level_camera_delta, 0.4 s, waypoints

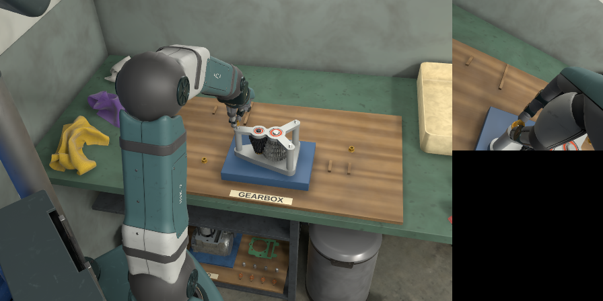R -27 773 970, -15 98 9, 51 0 86, 2, tips 16 35 125, 16 58 126, 7 44 66. Base. Camera 930, -5 67 74, 100 7 0

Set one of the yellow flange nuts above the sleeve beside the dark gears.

R501500499500500500498t501505499i500495498m500500500 B500500500
